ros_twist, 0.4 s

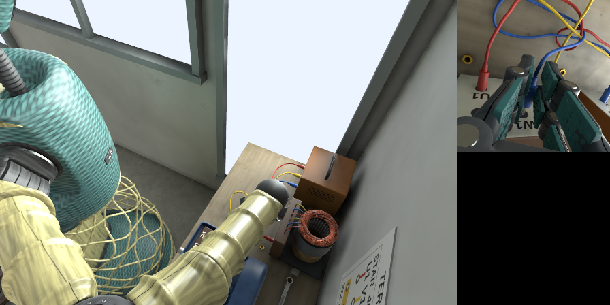R 717 -119 886, 11 28 -95, 42 86 30, 12. Camera 582 -552 1709, 0 64 -76, 100 2 2

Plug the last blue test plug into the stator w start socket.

twist: {linear: {x: 0.015, y: -0.006, z: -0.004}, angular: {x: 0.00, y: 0.00, z: 0.00}}
gripper: {position: 0.000}
